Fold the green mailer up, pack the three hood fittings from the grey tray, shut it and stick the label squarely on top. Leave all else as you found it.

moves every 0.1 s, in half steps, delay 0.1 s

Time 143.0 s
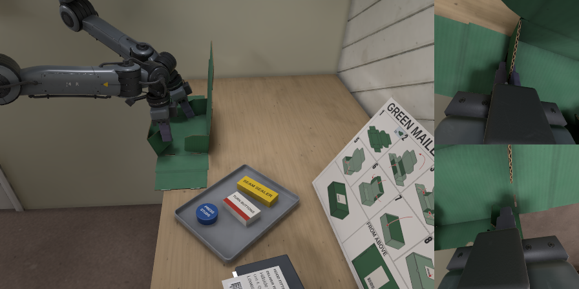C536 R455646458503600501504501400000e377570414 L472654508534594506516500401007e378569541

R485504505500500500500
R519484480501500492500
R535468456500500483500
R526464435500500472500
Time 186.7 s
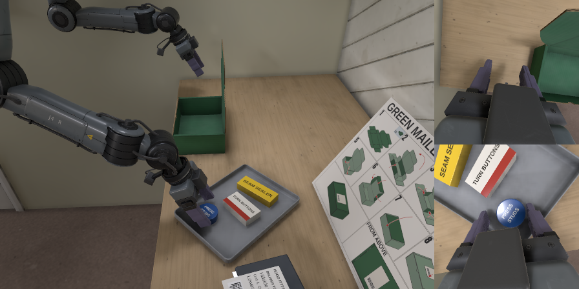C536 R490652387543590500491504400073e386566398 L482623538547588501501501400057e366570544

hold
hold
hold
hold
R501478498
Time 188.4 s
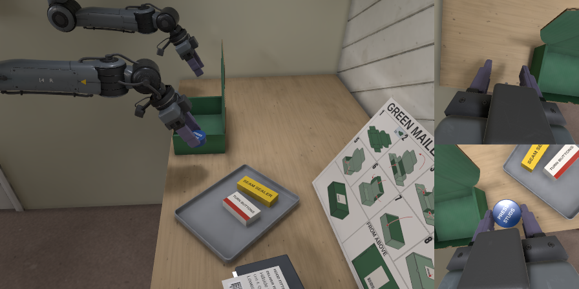C536 R484625436549587505501505400054e373564405 L482623538547588501501501400057e366570544

R527500610499496508500
R528508606499498508500
R529518600500500506500
R522524578
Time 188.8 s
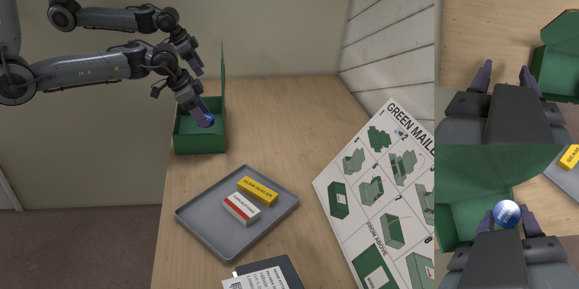C536 R490627459544590505503504400054e391569411 L483623538547588501501501400057e366570544

R515526554
R507516525500498500500
R501504507
hold
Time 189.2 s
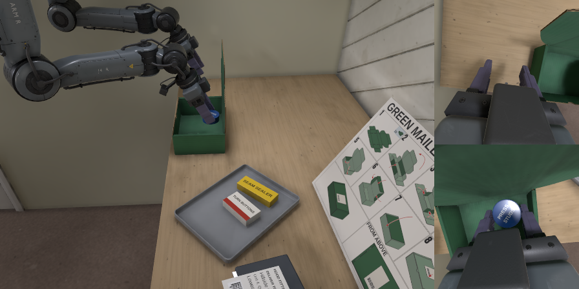C536 R492631467543590505503504400054e396570415 L483623538547588501501501400057e366570544

hold
R502506501498502499500
R504512500494502498500
R504512500494502498500
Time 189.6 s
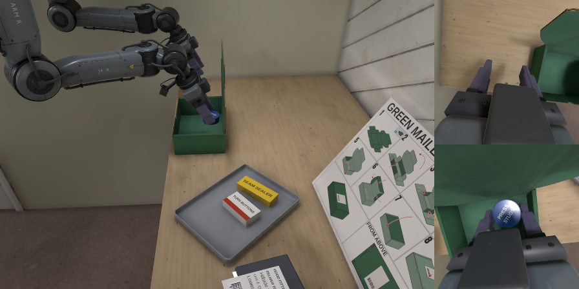C536 R493632467544590503503502400054e397570415 L482623538547588501501500400057e366570544

R503510499494502498500
hold
hold
R500500500
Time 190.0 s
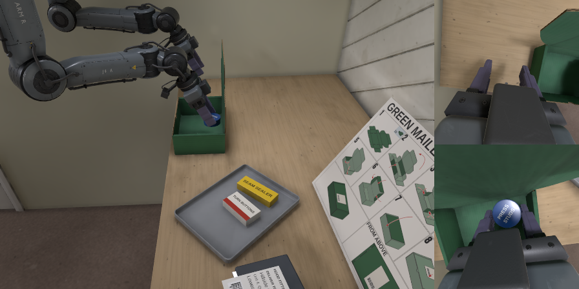C536 R493634467545589501502500400054e399570415 L482623538547588501501500400057e366570544

hold
R500504500
R500524500
R500544500
R499556502
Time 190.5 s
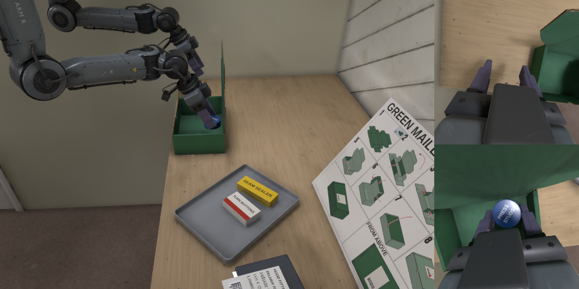C536 R493639467545589500502500400054e399570417 L482623538547588501501500400057e366570544

R499558502
R500548500
R498538499
R498530499
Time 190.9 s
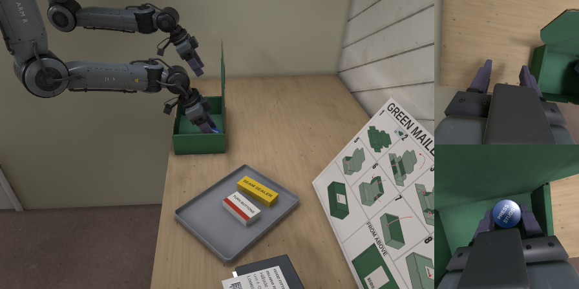C536 R493650467545589500502500400054e399570421 L483623538547588501501501400057e366570544

R500522500500498500514
R502512501
R498510499500500500500
hold
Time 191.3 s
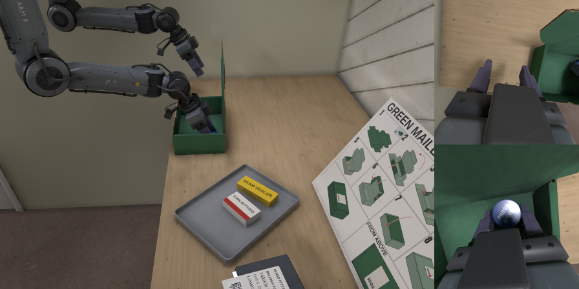C536 R493653467545589501502500400068e399570421 L483624538547588501501500400057e366570544

hold
hold
hold
R500480500
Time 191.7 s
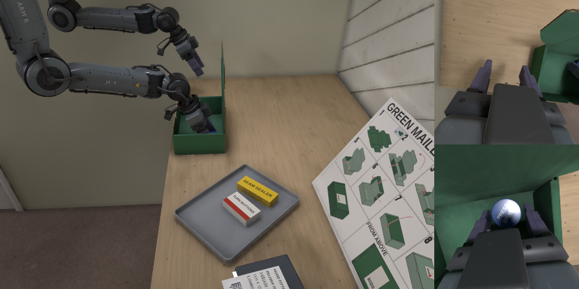C536 R493653467545589501502500400068e400570421 L483623538547588501501500400057e366570544

R500460500
R500446500
R498436495
R487420473501500498500
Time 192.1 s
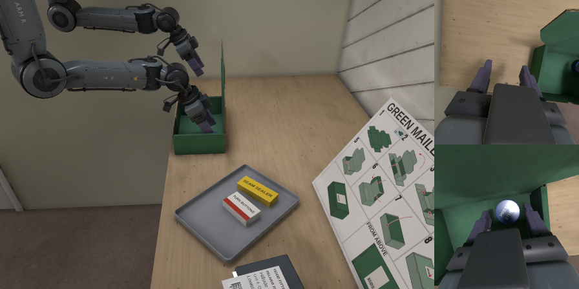C536 R493642467545589501502500400068e398570418 L483623538547588501501500400057e366570544

R476416447501502496496
R465446415502512494500e449488428
R464478391503522493492
R470492378501528492500
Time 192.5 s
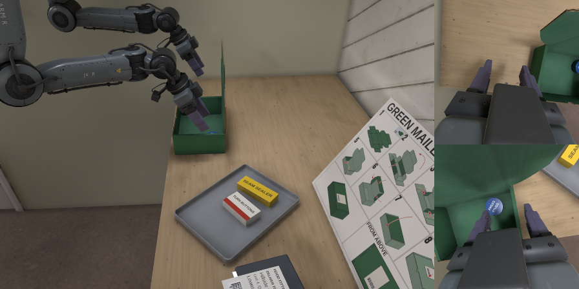C536 R486629449549587499494502400060e386568404 L483623538547588501501500400057e366570544

R478498377501534492500
R501502380501538496500
R525506385500540500500
R557514400499540502500
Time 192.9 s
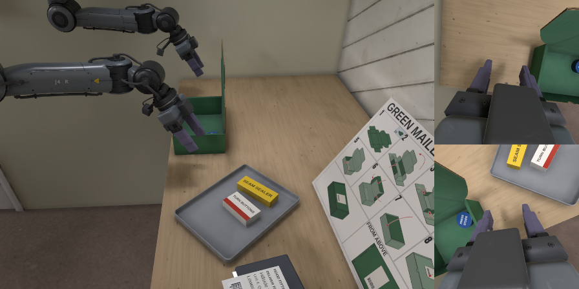C536 R486629423549586486466503406060e378565400 L482623537547588501501500400057e366570544

R583520417501536503500
R600522435500532504500
R606524446500530506500
R610524458500526506500
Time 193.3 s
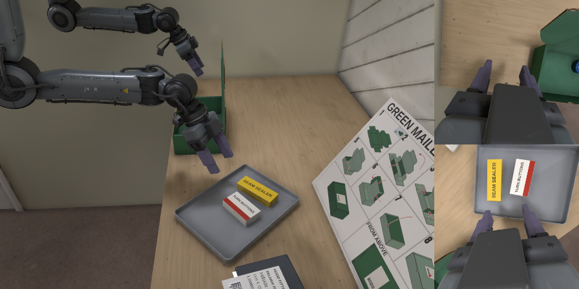C536 R506635407541587474443502418060e398570407 L482623538547588501501501400057e366570544

R609524466500524506500
R590518476500518506500
R566512486500512504500
R533508494501506503500
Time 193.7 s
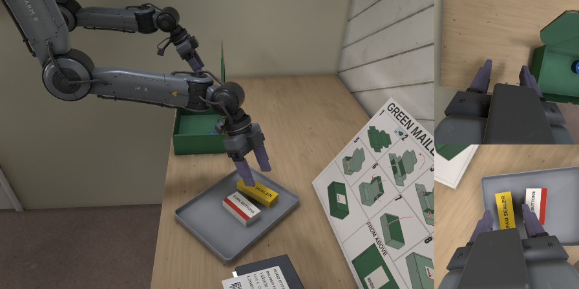C536 R527639401533589469432500427060e423568413 L483623538547588501501501400057e366570544

hold
hold
hold
R500524500500500500495
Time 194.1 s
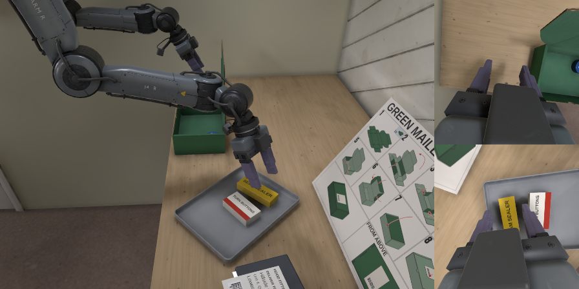C536 R527639400533589469432500427060e424568413 L482623538547588501501500400057e366570544

R498548499
R498550499
R500542500
R500534500
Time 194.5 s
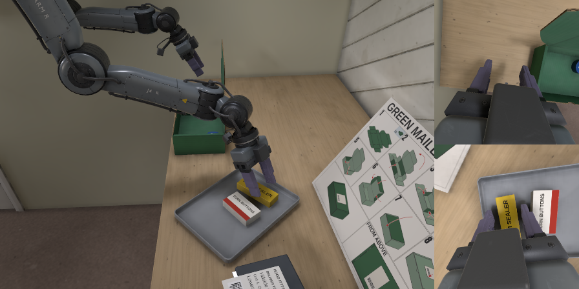C536 R527650400532589469431500427055e427567416 L482623538547588501501501400057e366570544

R499526502
R498514499
R500504500
hold
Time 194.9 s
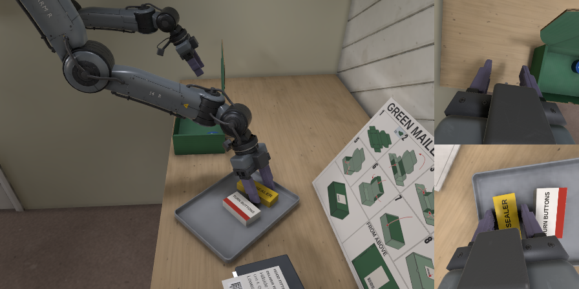C536 R527653400532589469431500427055e429566416 L483623538547588501501500400057e366570544

R500500500500500500474
hold
hold
hold
hold
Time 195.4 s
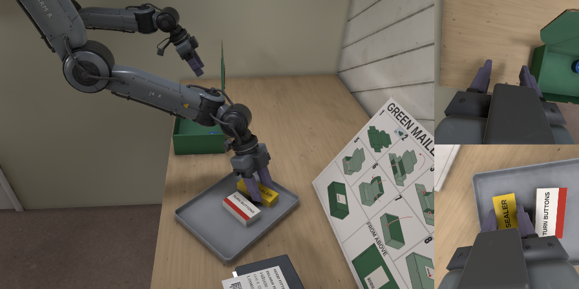C536 R527653400533589469431500427039e429566416 L483623538547588501501500400057e366570544

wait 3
R500476500
R499452502498496499500
R501436509488480497500e467508465
R492430520482464497500
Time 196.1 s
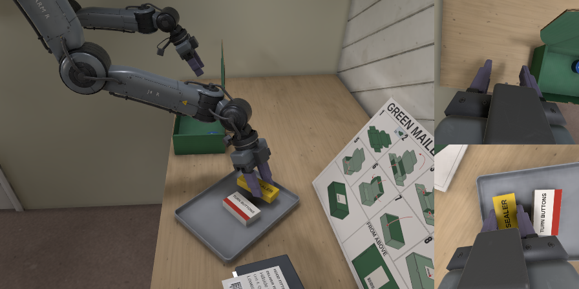C536 R527646401534589469434499425039e424568413 L483623538547588501501500400057e366570544

R450438534493466495500
R409452543507476492500
R388468541515484491500
R385476538516488492500
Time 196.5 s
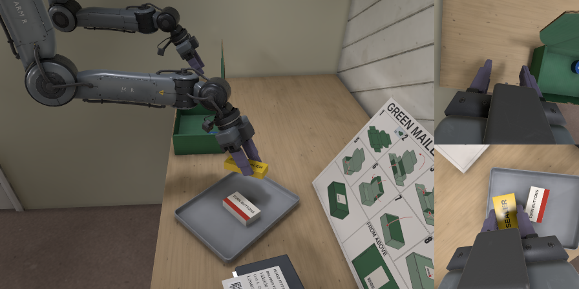C536 R514633409545586476452500412039e399570406 L482623538547588501501500400057e366570544

R385482540517490494500
R388486548517490494500e374472507
R407490564514484497500
R434492583511472500500
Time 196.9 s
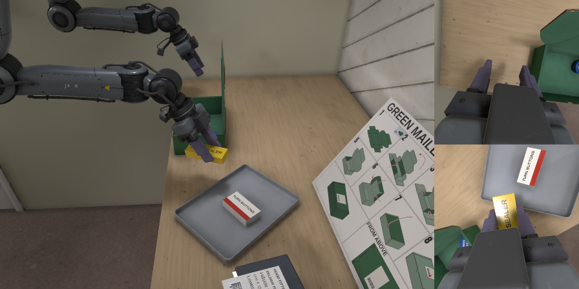C536 R489629419550586491460513409039e373565408 L482623538547588501501500400057e366570544

R467496597505458509500
R490500604500446517500
R502500608496444520500
R503500616496450520500
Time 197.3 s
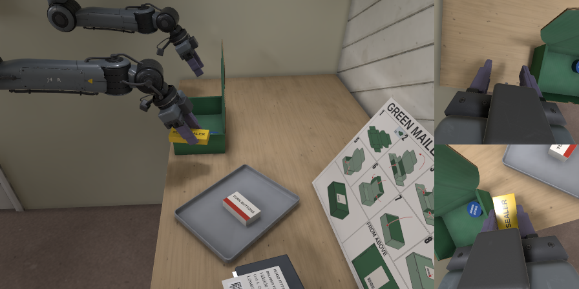C536 R483629441543590509492514401039e376566408 L482623538547588501501500400057e366570544

R505500621497466514500
R506502623496484505500
R507508621494496500500
R509514618491502496500
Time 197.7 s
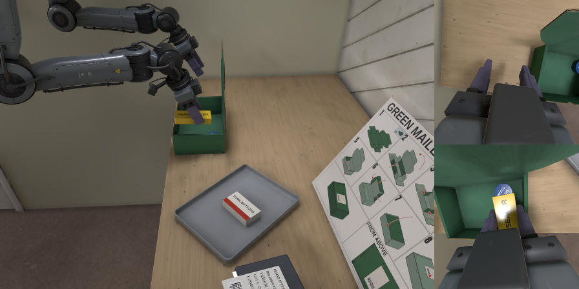C536 R484629468533593514512510401039e395570409 L482623538547588501501501400057e366570544

R513520617491508490500
R513522611490510487500
R510518588493512486500
R509512564496512488500
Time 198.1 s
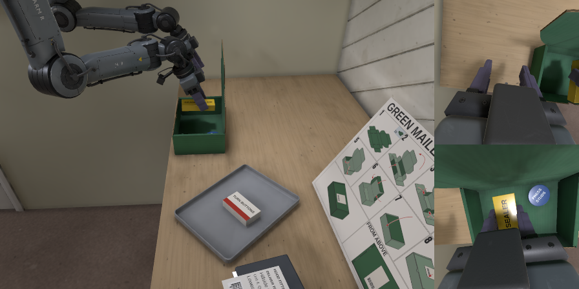C536 R487634493541591504506502400039e417569421 L483623538547588501501501400057e366570544

R504508532498506495500
hold
hold
hold
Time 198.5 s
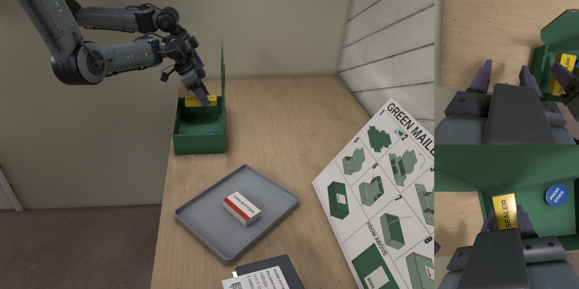C536 R488635499545589501502500400039e419569426 L483623538547588501501501400057e366570544

hold
hold
R500522500
R502544501e496500511
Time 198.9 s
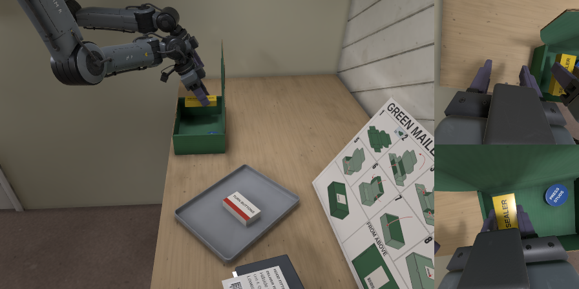C536 R488637499544590501502500400039e418569427 L483623538547588501501500400057e366570544

R501552503501500498500
R501550503
R497544501500500500500
R498534499
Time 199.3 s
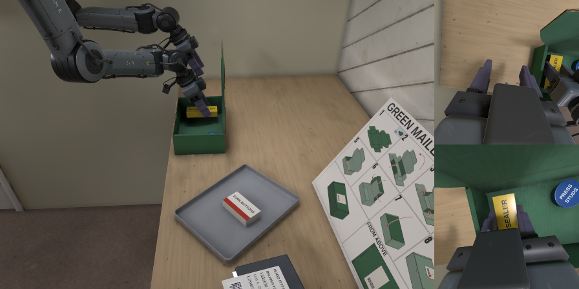C536 R488648499545589501502500400039e417568431 L482623538547588501501501400057e366570544

R500528500
R500522500500500500513
R500512500
hold
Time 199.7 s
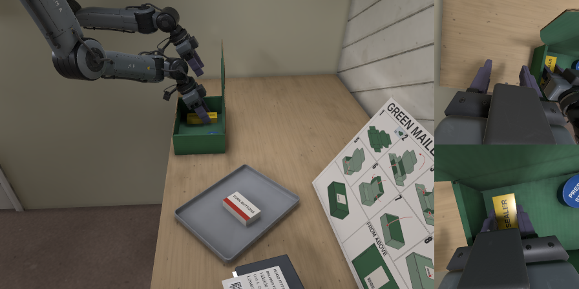C536 R488653499545589501502500400039e417568433 L482623538547588501501501400057e366570544

hold
hold
hold
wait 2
R500482500
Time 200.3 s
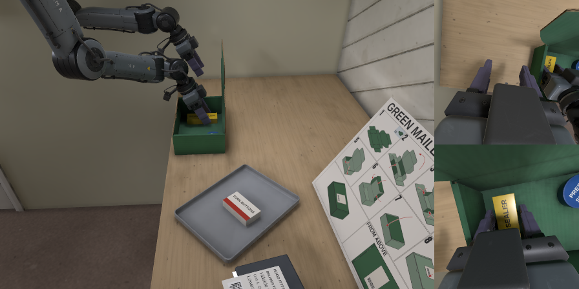C536 R488653499545589501502500400052e417568433 L483623538547588501501500400057e366570544

R500462500
R500446500
R500434496
R494420476501500498500
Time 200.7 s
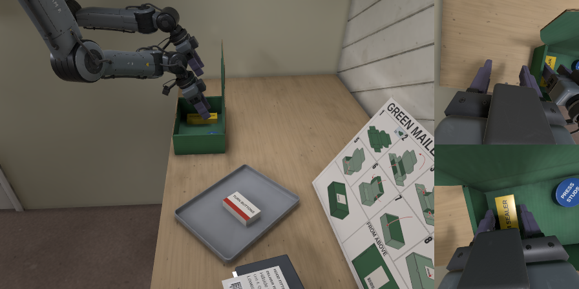C536 R488644499545589501502500400052e417569428 L482623538547588501501500400057e366570544

R489416448503502497503
R484444412501504496500e500500399
R485480388500508494509e485496393
R489494377502514494500e468492399
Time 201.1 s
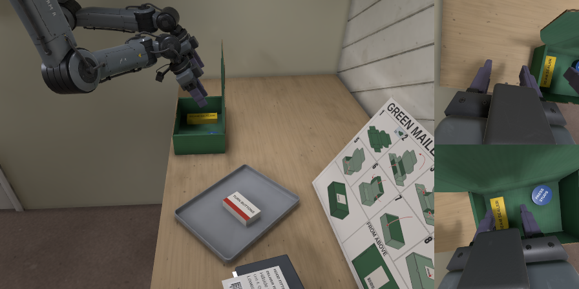C536 R485629485547588501500502400052e416569407 L483623538547588501501500400057e366570544

R492498376501516496513e460486406
R494500375500518496500
R496500376500520496504
R498500376500522496500 L500500500
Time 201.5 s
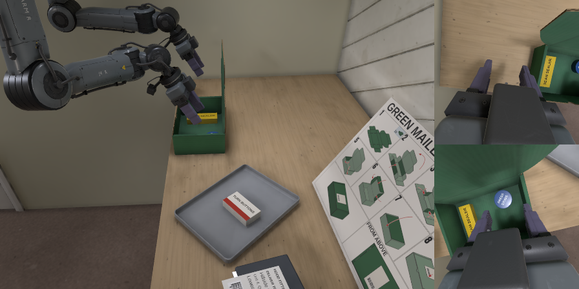C536 R483629457550586496487503401069e406565388 L483623538547588501501500400057e366570544

R501500375500524496500
R504500379501526498500
R509502381500528500500e453476462
R529510386499532502500e467488487
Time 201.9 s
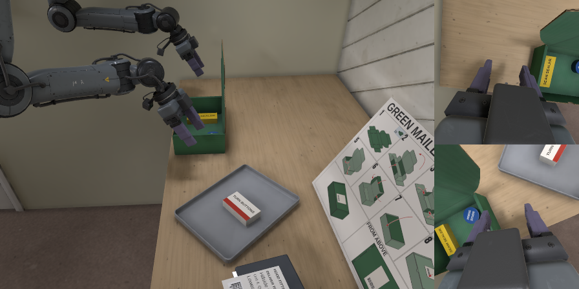C536 R483629430550586487469504405069e394559377 L482623537547588501501500400057e366570544

R549516390501536503500e479506515
R562522400500538504500
R570526406500540506500
R582526414501542507500
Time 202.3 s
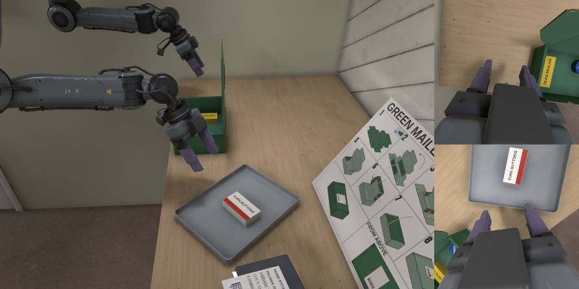C536 R494633406542587474444503417069e395563384 L482623538547588501501500400057e366570544

R583528423501540507500
R567524441500532506500
R547516459500524504500
R523508479
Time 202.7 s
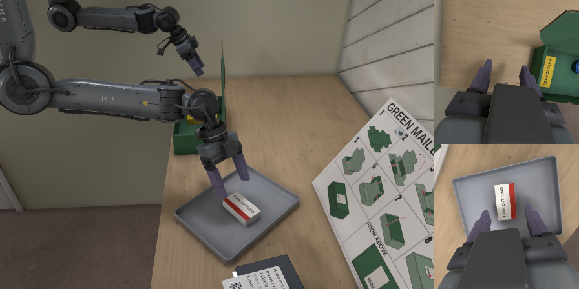C536 R510639390529589465423500436069e410567394 L483623538547588501501501400057e366570544

R509502495500504500500
R500500500
hold
R500502500
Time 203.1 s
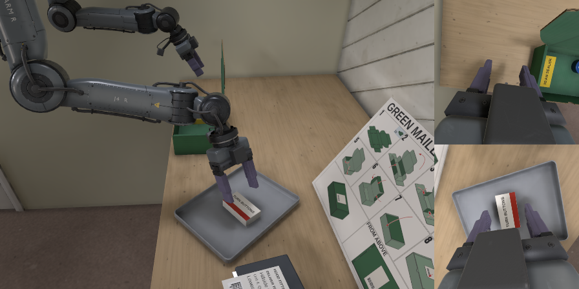C536 R512639388527589464421500439069e412567394 L483623538547588501501501400057e366570544

R503524499
R504546500
R502548501500498500500
R500542500
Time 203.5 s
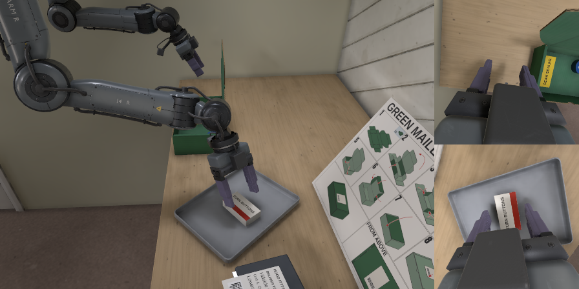C536 R512646388527589464421500439069e414567397 L483623538547588501501501400057e366570544

R500534500
R499526502
R499514502
hold
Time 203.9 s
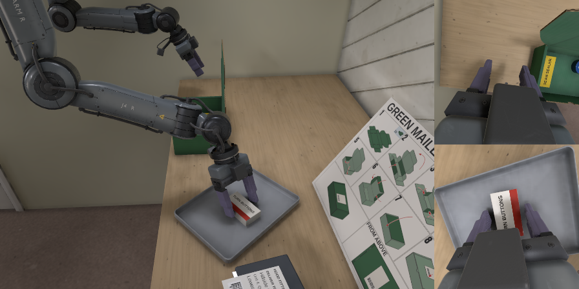C536 R512653388528589464421500439069e416567399 L483623538547588501501501400057e366570544

hold
R501500498500500500470
hold
hold
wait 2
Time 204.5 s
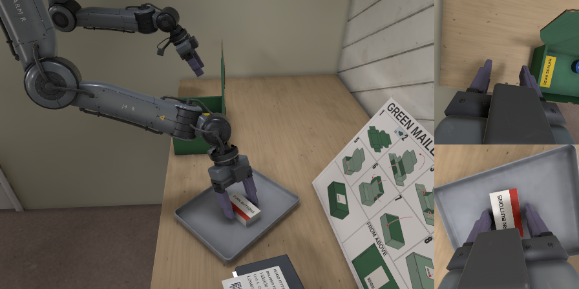C536 R512653388528589464421500438062e416567399 L483623538547588501501500400057e366570544

hold
hold
hold
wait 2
R500476500
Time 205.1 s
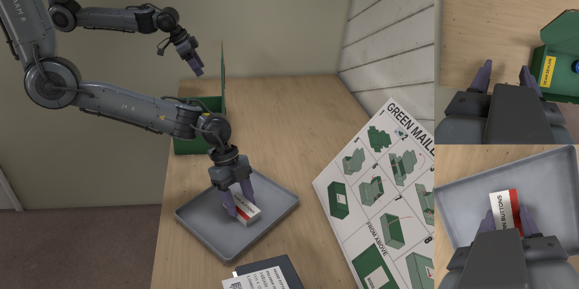C536 R512653388528589464421500438049e416567399 L483623538547588501501500400057e366570544

R499450504
R495430517500498500500e478496469
R483420536498492499500
R456432556497478497500
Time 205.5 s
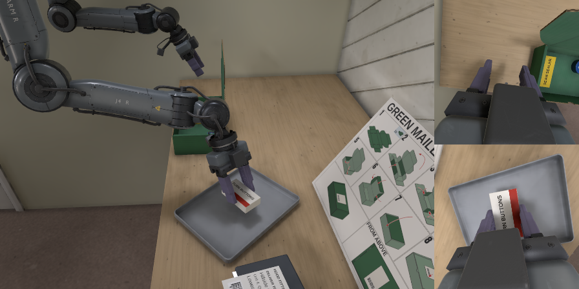C536 R511639392529589465423500436049e410567393 L483623538547588501501500400057e366570544

R426454571499464493500
R408472577499454493500
R410478580499448493500
R419482588499448493500
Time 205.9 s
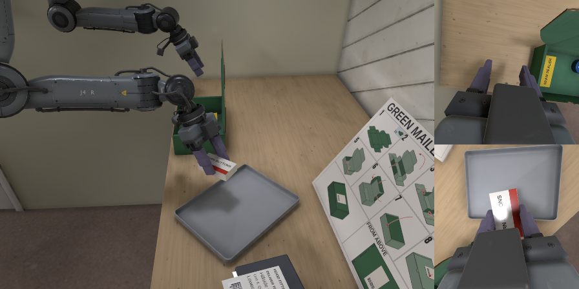C536 R493630409544587476448502415049e394561380 L482623538547588501501500400057e366570544

R430488599500448496500
R455494611500450500500
R480498619499454502500e533508509
R496498621499462504500e544520529
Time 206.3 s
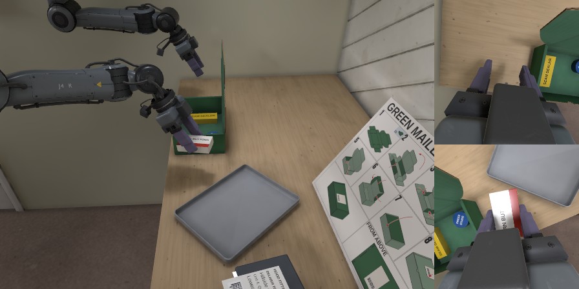C536 R483629433551586493483502401049e395559376 L482623538547588501501500400057e366570544

R496500621499468508500e543528548
R496502623499476508500e551530561
R496504621500486506500e561528572
R496514621500494506500e561526585
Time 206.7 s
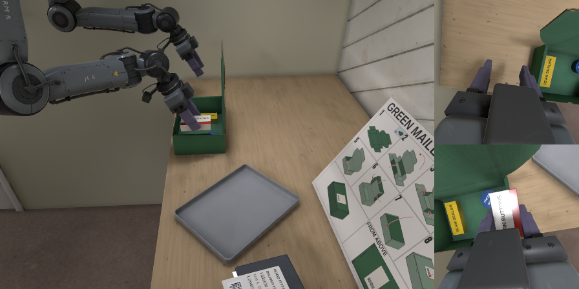C536 R482629460547588501501501400049e408565388 L482623538547588501501501400057e366570544

R495526614
R496526591
R497520561
R499512530
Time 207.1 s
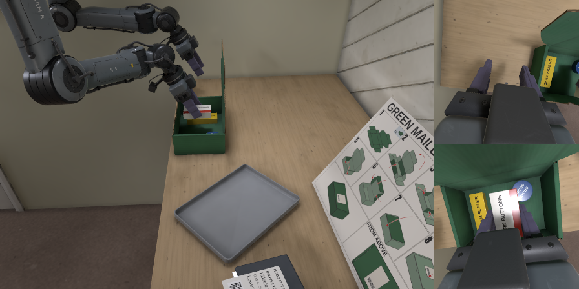C536 R482635481545589501502500400049e416569405 L483623538547588501501501400057e366570544

R500504511500500500500
hold
hold
R499522497
